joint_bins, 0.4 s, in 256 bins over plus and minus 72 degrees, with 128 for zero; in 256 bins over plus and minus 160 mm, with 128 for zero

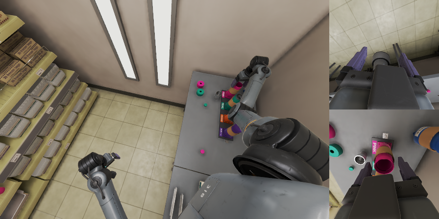R joints 10 32 78 64 -24 -98 -13, 188 -797 972, 0 0 -100, -68 -73 0, 77. L joints 2 1 -13 101 5 -102 8, 432 167 930, 0 0 -100, 0 -100 0, 94. Torso joints 587. Base. Head -46 65. Camera 202 -43 1698, 29 -30 -91, -72 -70 0

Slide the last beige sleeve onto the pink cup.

128 128 128 128 128 128 128 153 128 128 128 128 128 128 128 255 128 128 128 128 128 128
